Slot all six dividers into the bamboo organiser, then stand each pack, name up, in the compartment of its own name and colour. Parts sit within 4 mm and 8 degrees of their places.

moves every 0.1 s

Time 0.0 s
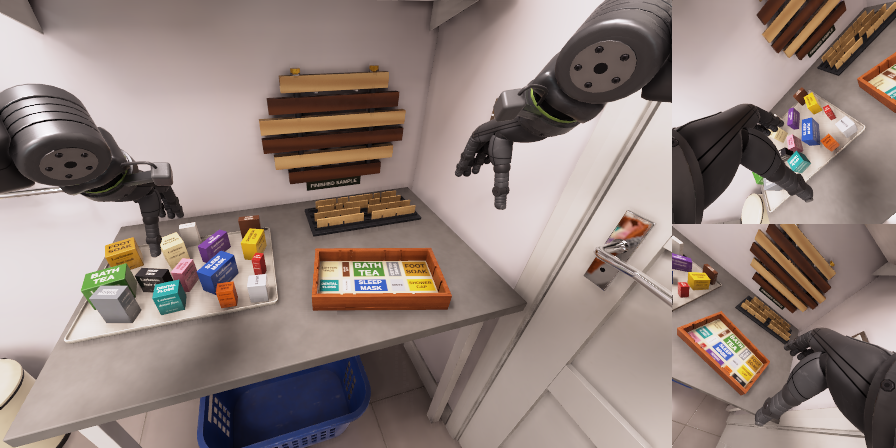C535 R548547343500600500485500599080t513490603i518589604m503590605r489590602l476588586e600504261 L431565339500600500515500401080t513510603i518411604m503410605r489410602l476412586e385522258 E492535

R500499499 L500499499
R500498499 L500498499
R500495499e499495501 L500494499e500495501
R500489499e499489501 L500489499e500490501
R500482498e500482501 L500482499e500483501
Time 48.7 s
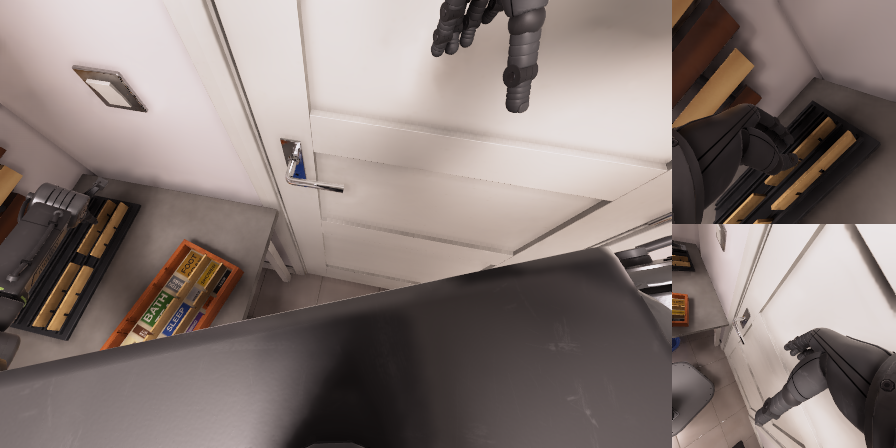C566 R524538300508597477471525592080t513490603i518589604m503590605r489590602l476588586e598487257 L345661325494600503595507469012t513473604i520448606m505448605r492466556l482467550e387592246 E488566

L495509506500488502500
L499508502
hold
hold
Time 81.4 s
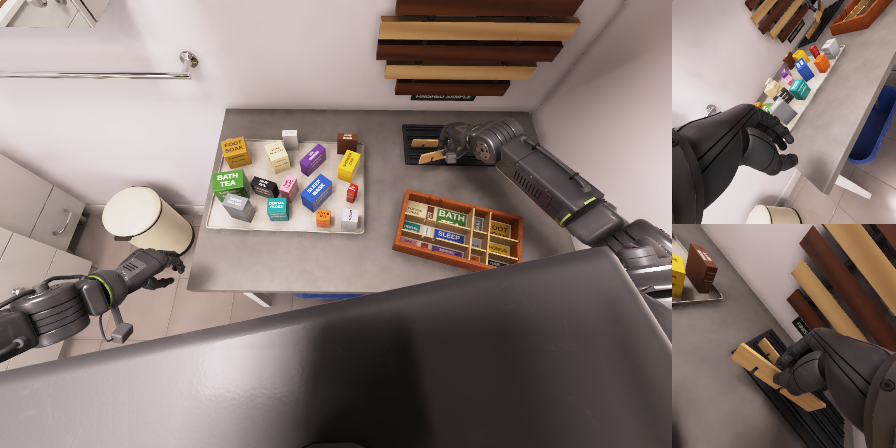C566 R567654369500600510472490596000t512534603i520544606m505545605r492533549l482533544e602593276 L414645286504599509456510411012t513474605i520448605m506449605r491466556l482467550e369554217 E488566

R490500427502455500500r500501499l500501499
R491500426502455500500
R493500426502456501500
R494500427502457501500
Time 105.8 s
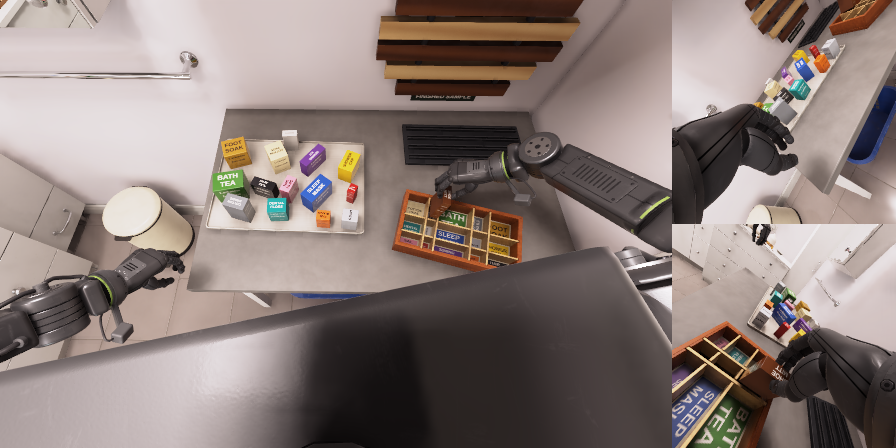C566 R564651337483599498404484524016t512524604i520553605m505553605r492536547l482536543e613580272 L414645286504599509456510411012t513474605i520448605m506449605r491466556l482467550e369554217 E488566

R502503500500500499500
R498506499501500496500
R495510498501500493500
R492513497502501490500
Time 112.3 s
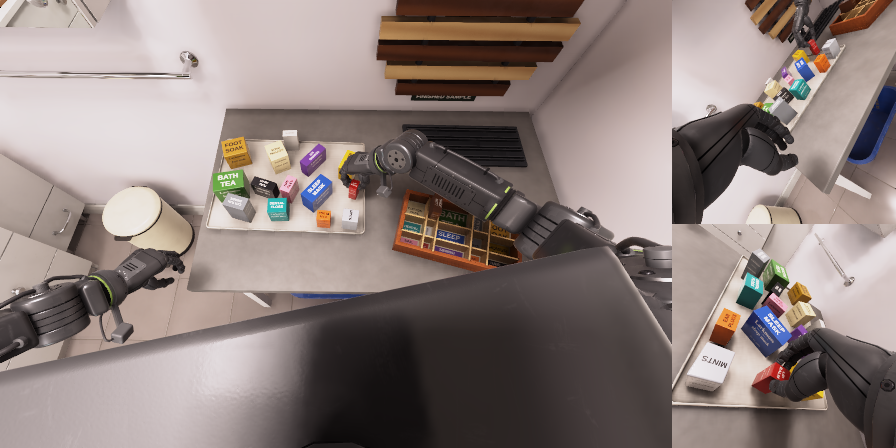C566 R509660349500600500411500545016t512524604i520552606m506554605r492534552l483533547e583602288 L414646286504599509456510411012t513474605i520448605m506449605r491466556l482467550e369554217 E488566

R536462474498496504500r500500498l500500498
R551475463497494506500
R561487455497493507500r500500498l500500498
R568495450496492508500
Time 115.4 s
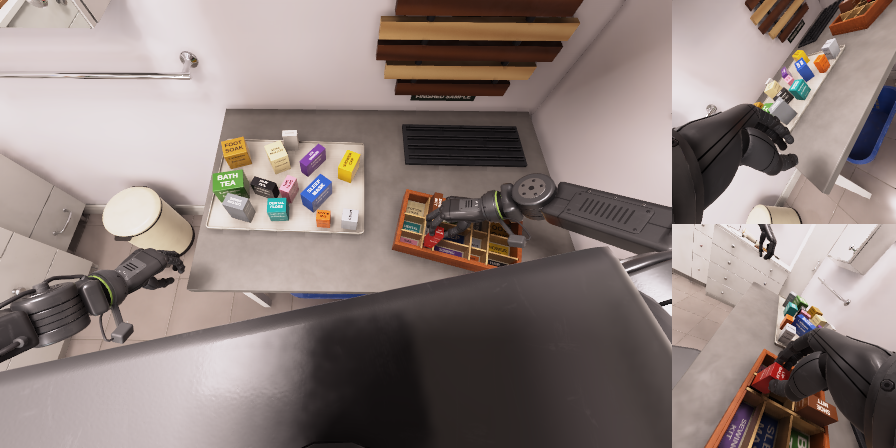C566 R556654314479597487406484531016t513524604i521552606m506554605r492535547l482535543e618572265 L414645286504599509456510411012t513474605i520448605m506449605r491466556l482467550e369554217 E488566

R504501501
R503502501
R502503500501500499500
R498506498502500496500
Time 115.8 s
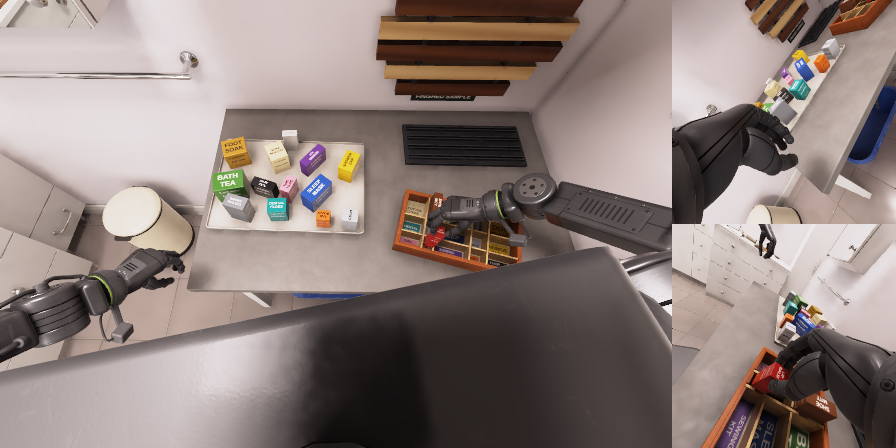C566 R557655315480597487406484531016t513524604i521552606m506554605r492535547l482535543e618573264 L414645286504599509456510411012t513474605i520448605m506449605r491466556l482467550e369554217 E488566

R495509496504501492500
R492513494506501489500
R491515494507501487500t501512497i498491497m499497499r500501499
R492515494507500488500
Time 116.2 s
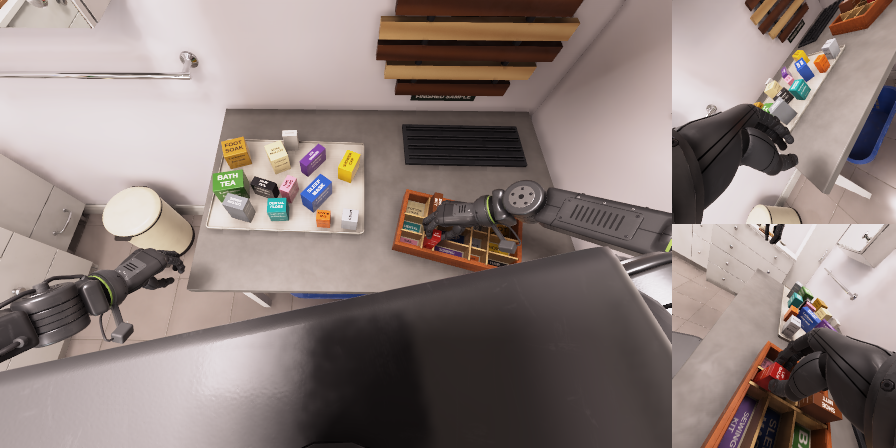C566 R556659314489599492405493531016t513524604i520552606m505554605r492535547l482535543e618573265 L414645286504599509456510411012t513474605i520448605m506449605r491466556l482467550e369554217 E488566

R493514496506500491500
R496511497
R498508498
hold
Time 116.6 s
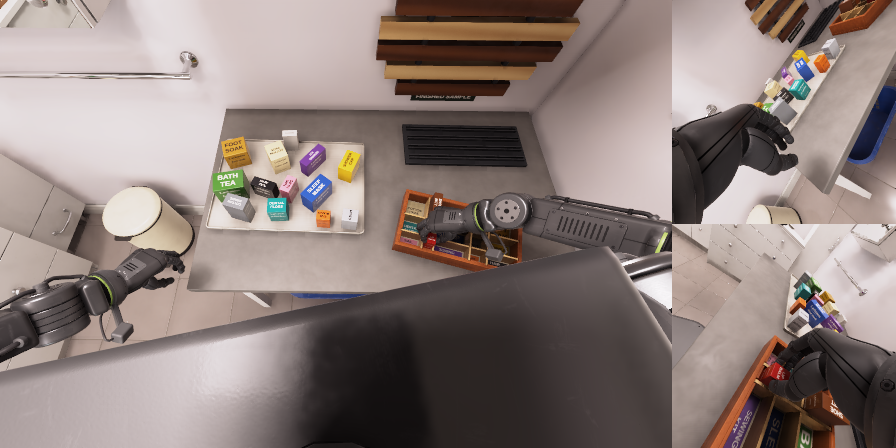C566 R554663313497600497405498531016t512524605i520552606m505554605r492536547l482535543e617574266 L414645286504599509456510411012t513474605i520448605m506449605r491466556l482467550e369554217 E488566

hold
R500501499
hold
R500500499
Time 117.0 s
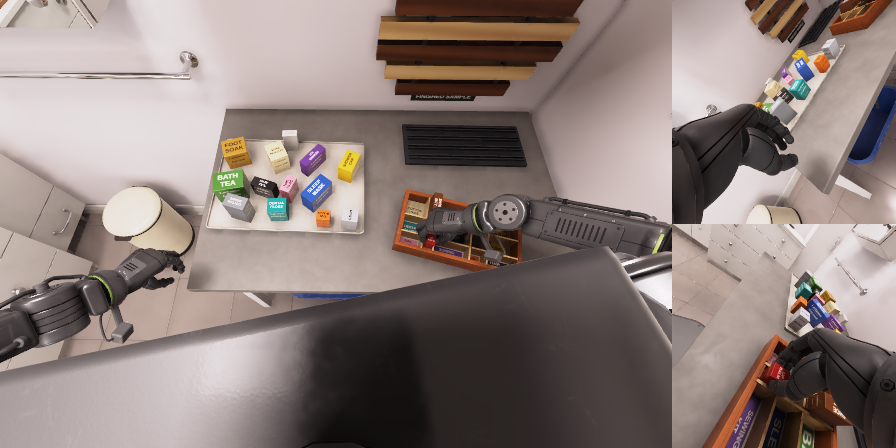C566 R554664313497600497405498531016t512524605i520552606m505554605r492536547l482535543e617575266 L414645286504599509456510411012t513474605i520448605m506449605r491466556l482467550e369554217 E488566

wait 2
R500499499t501506499i499496499m500498500
R500498499t500501500i500499500m500499500
R500497499t500499500i500501500m500501500
R500496499t500499500i500502500m500502500
R500491499t500498500i500502500m500503500
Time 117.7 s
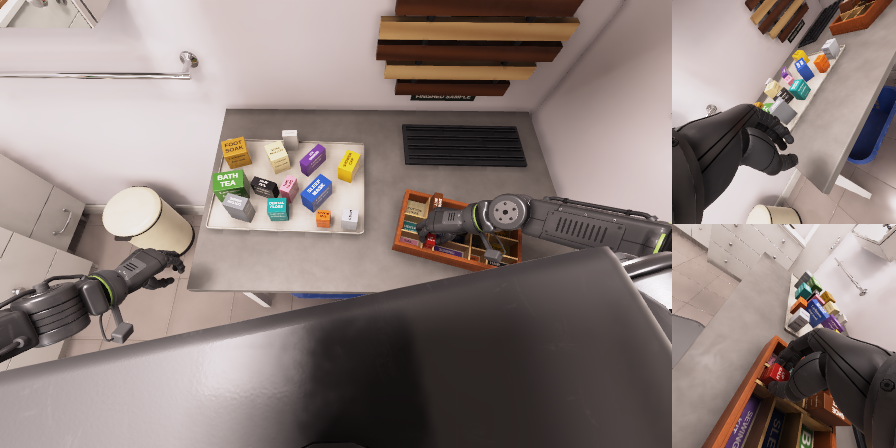C566 R554663313497600497405498531020t512522605i520554606m505555605r492536547l482535543e617574266 L414645286504599509456510411012t513474605i520448605m506449605r491466556l482467550e369554217 E488566

R500484499t500498500i500503500m500503500
R496478500t500493500i500510500m500508500r500499503l500500501
R489476502500499500500t500488500i500514500m500513500l500498504
R474481506500497500500t501484500i500517500m500517500r500498506
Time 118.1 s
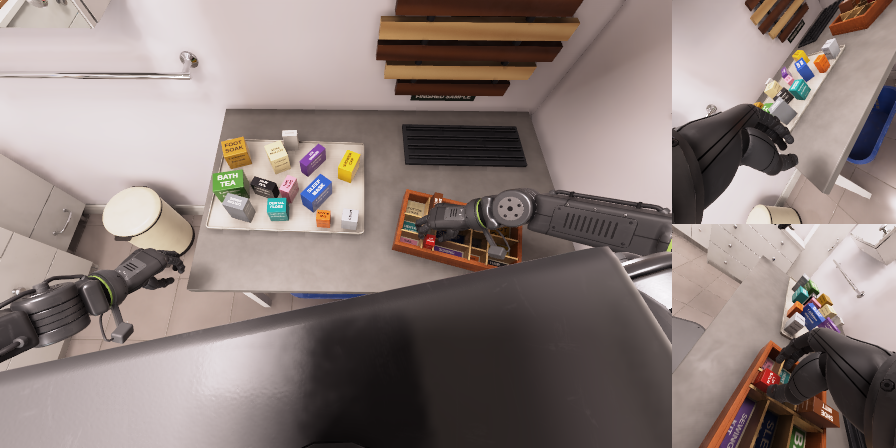C566 R554659313497600497405498531030t512518605i520561606m505561605r492535548l482535544e618570267 L414645286504599509456510411012t513474605i520448605m506449605r491466556l482467550e369554217 E488566

R460489510501496499500t501489500m500511500r500500504l500499502
R442495514501494499500i500506499r500500502l501500501
R430498517501493500500r500500502l501500501
R422498520501492500500
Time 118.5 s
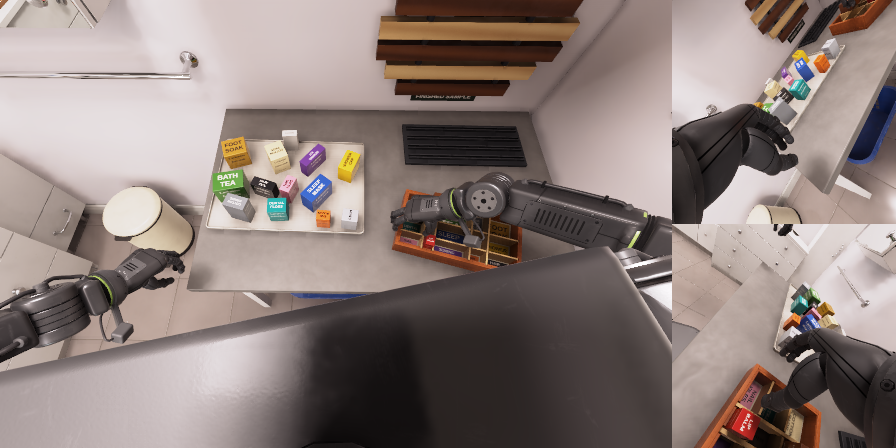C566 R538655317498600497403499525057t513505605i520574605m505574605r492534553l482533547e612582270 L414645286504599509456510411012t513474605i520448605m506449605r491466556l482467550e369554217 E488566

R418498521501492500500l500500501
R417498521501491499500r500500502l500500501
R417498520502491500500l500500501
R417498520502491500500l500500502
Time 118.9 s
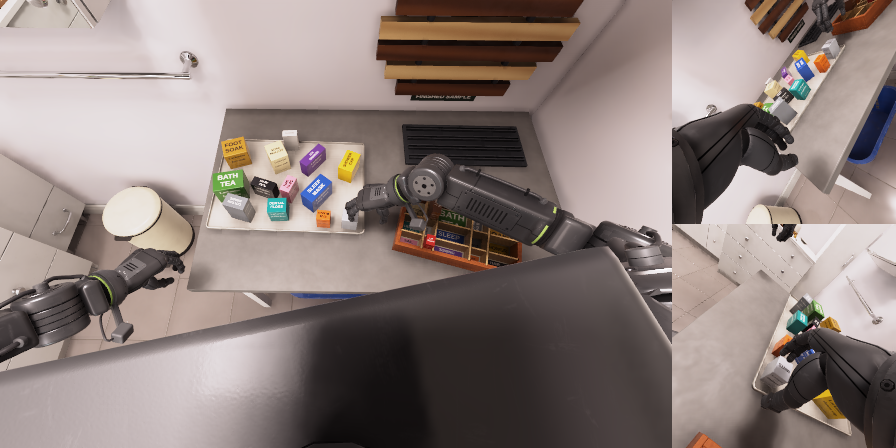C566 R512655323499600497401500516057t513504605i520575605m505574605r492534555l482533549e595599280 L414645286504599509456510411012t513474605i520448605m506449605r491466556l482467550e369554217 E488566

R417498520502491500500
R417498519501491500500
R418498519501491500500
R420499519502491500500
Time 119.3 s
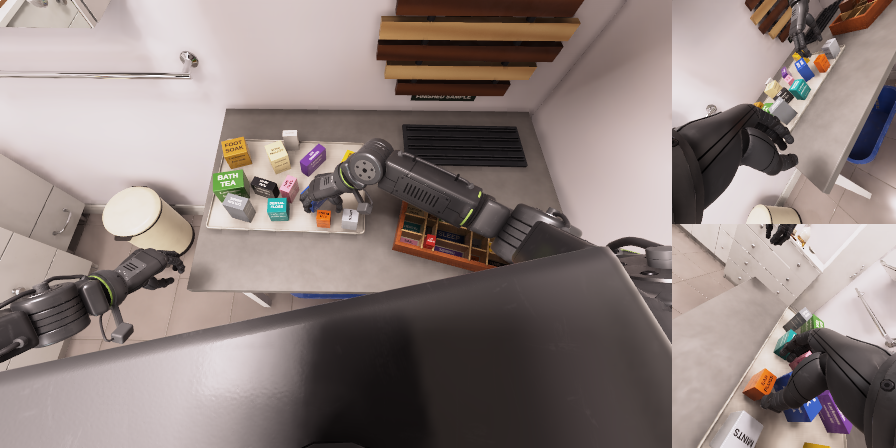C566 R486655330500600498400500506057t513504605i520575605m505574605r492534556l482533550e571606291 L414645286504599509456510411012t513474605i520448605m506449605r491466556l482467550e369554217 E488566

R423499518502492500500
R434502516502493500500
R447506512501495500500
R466510508501496501500
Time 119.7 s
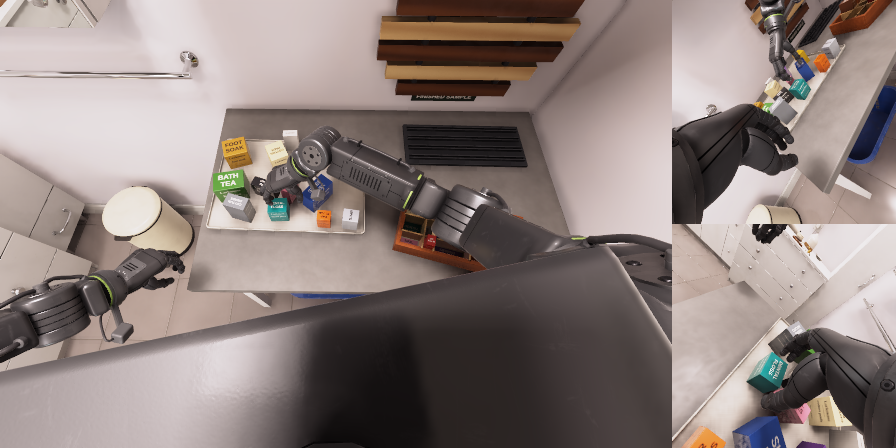C566 R464656335501600499400501498057t513504605i520575605m505574605r492534556l482533550e549605298 L414646286504599509456510411012t513474605i520448605m506449605r491466556l482467550e370554217 E488566

R481513504501498501500
R493510502
hold
hold
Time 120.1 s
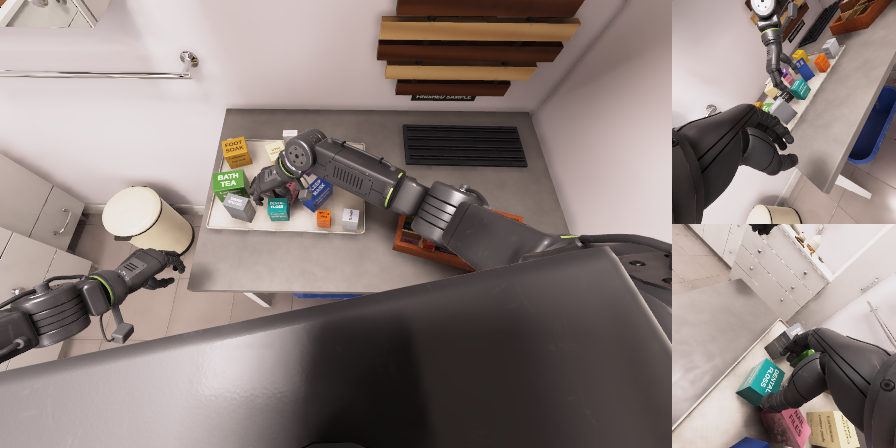C566 R459659337500600500400500496057t513504605i520575605m505574605r492534556l482533550e543604299 L414645286504599509456510411012t513474605i520448605m506449605r491466556l482467550e370554217 E488566

hold
R501500499
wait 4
R502499499
hold
hold
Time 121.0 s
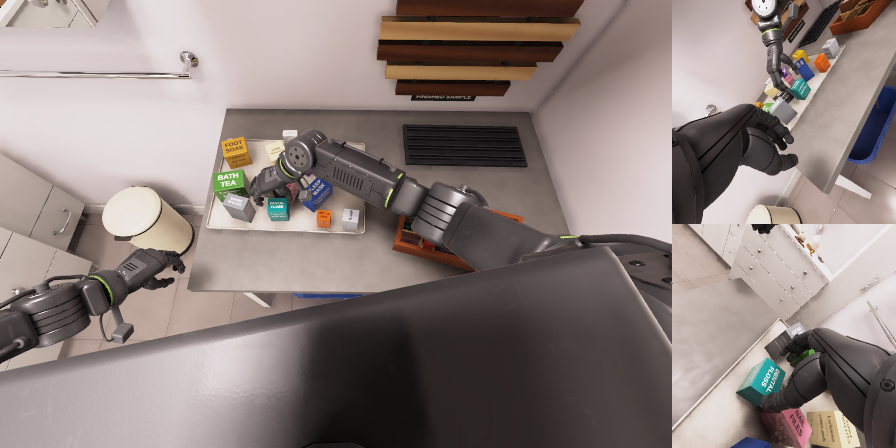C566 R459659337500600500400500496057t513504605i520575605m505574605r492534556l482533550e543604299 L414646286504599509456510411012t513474605i520448605m506449605r491466556l482467550e370554217 E488566

hold
R502502499
R503505499
R503510499
R503513499
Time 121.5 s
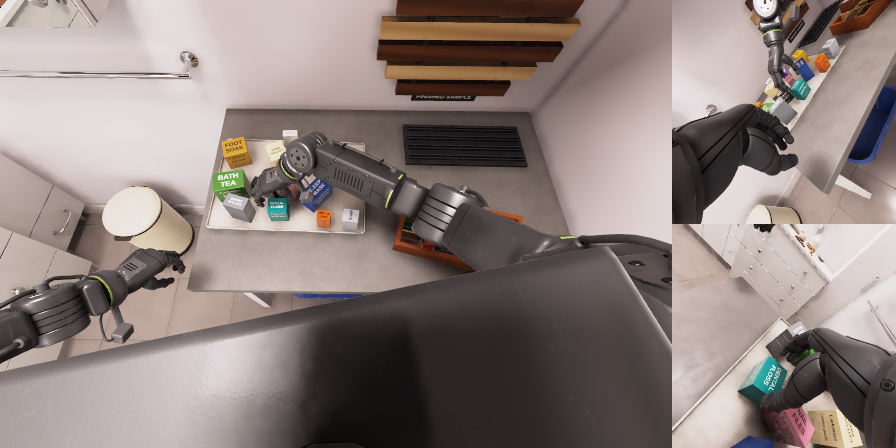C566 R459661337500600500400500496057t513504605i520575605m505574605r492534556l482533550e543605298 L414646286504599509456510411012t513474605i520448605m506449605r491466556l482467550e370554217 E488566

R502513499
R501511499
hold
R501503499
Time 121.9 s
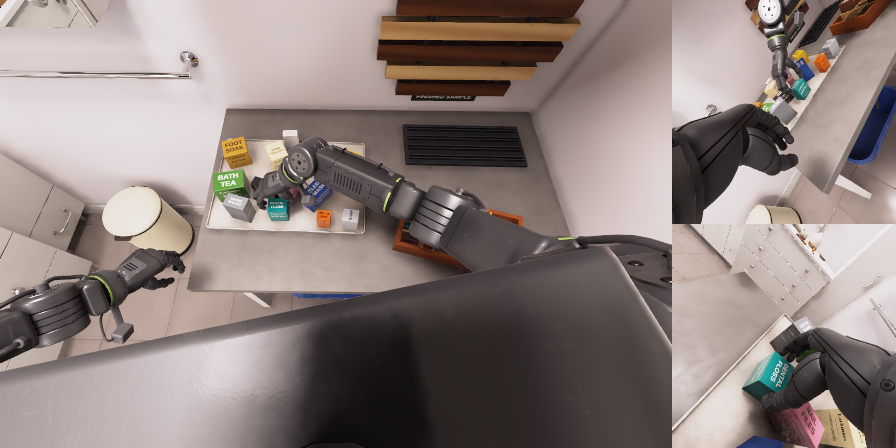C566 R460664337500600500400500496057t513504605i520575605m505574605r492534556l482533550e542605298 L414646286504599509456510411012t513474605i520448605m506449605r491466556l482467550e370554217 E488566

hold
hold
hold
R501500499t500503500i500494500m500495500
hold
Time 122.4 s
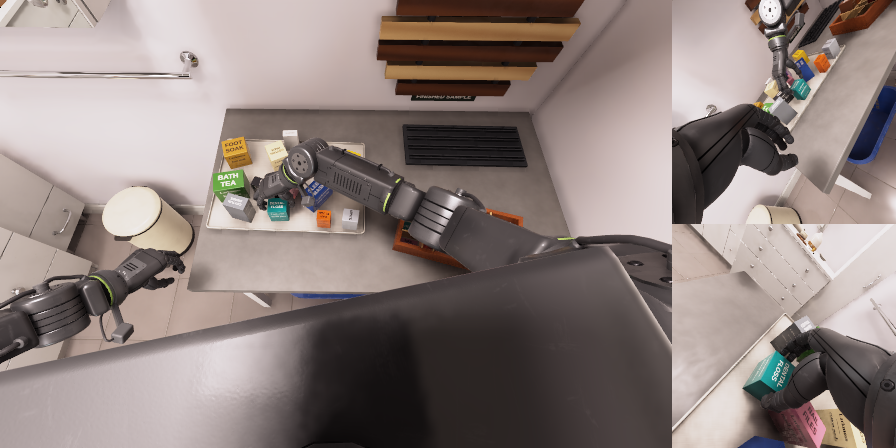C566 R460665337500600500400500496056t513505605i520573605m505573605r492534556l482533550e542605298 L414646286504599509456510411012t513474605i520448605m506449605r491466556l482467550e370554217 E488566

Ri500494500m500495500
R501500499t499503500i500495500m501495500
Ri500495500m501495500
Rt500503500i500495500m500495500
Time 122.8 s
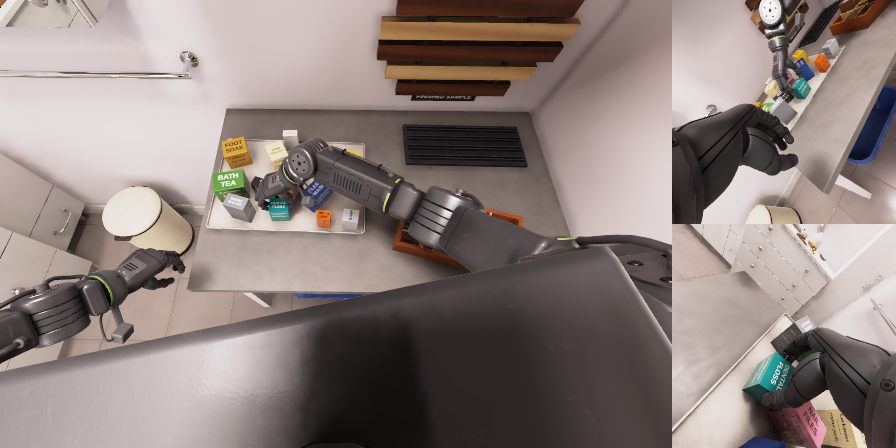C566 R460665337500600500400500496047t513507605i520567605m506567606r492534556l482533550e542605297 L414646286504599509456510411012t513474605i520448605m506449605r491466556l482467550e370554217 E488566

Rt500502500i500499500m500499500
Rt501507500i499498500m500498499r500500498l500500499
Rt501512499i499496500m500496499l501500498
R501498499t501512499m500495499r500500497
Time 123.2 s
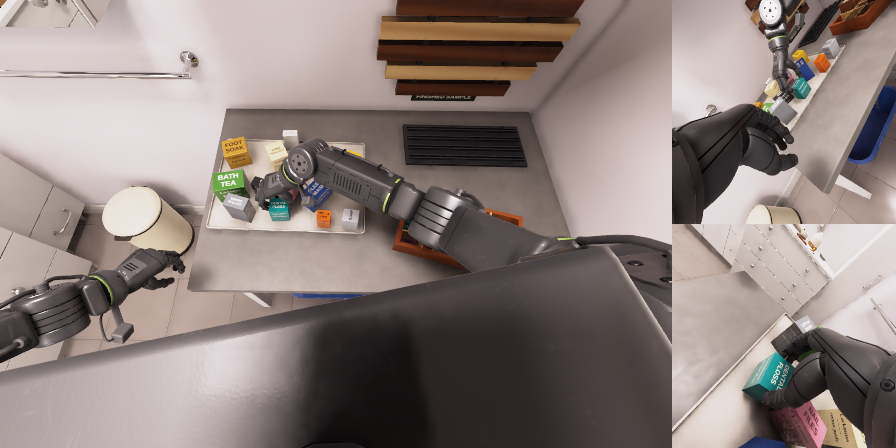C566 R460665337500600500400500496045t513509605i520566606m505567605r492534554l482533549e542605297 L414646286504599509456510411012t513474605i520448605m506449605r491466556l482467550e370554217 E488566

R501492499t501512498i500493499m500493498l501500498
R501484499t501512499i500492499m500492498r500500498l501500498
R502470499r500500498
R503458499r500500498l500500498
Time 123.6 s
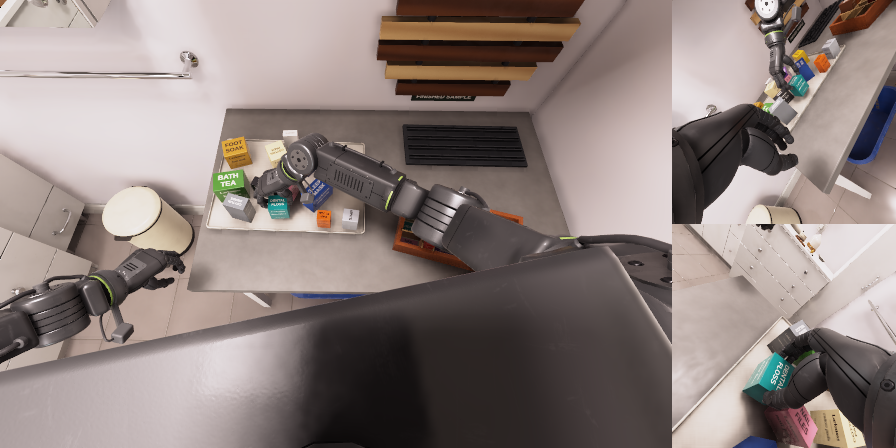C566 R460660336500600500400500496044t513509605i520565605m506566605r492534551l483533547e543605298 L414646286504599509456510411012t513474605i520448605m506449605r491466556l482467550e370554217 E488566

R512450499500501500500
R522450497499502500500t500513499r500500498l500500498
R541460495498504501500
R557473492498506502500r500500498l500501498e558497494
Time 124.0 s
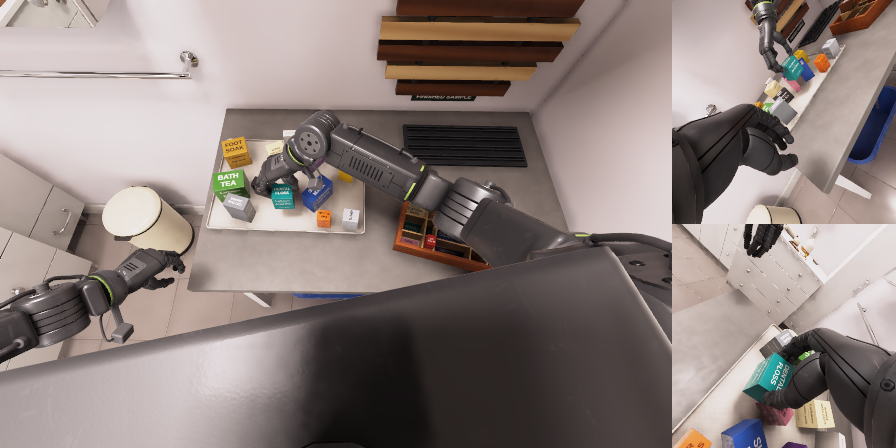C566 R467646336499600500400499499044t513509605i520565605m506565605r492534549l482533544e552603300 L414646286505599509456510411012t513474605i520448605m506449605r491466556l482467550e370554217 E488566

R571486491497507502500e569498486
R580494490497508502500
R584498489497508502500t501514499r499501499l500501499
R586500489497508502500
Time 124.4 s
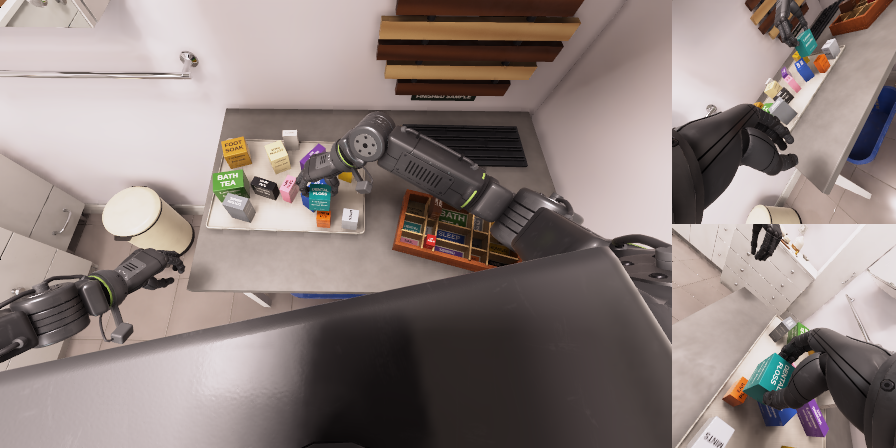C566 R491643333497600497400497508044t513509605i520565605m506565605r492534548l482534543e574602294 L414645286504599509456510411012t513474605i520448605m506449605r491466556l482467550e369554217 E488566

R586500489497508502500
R587500489497508502500
R587500489497508503500t501513499r500501499
R586501489497508503500
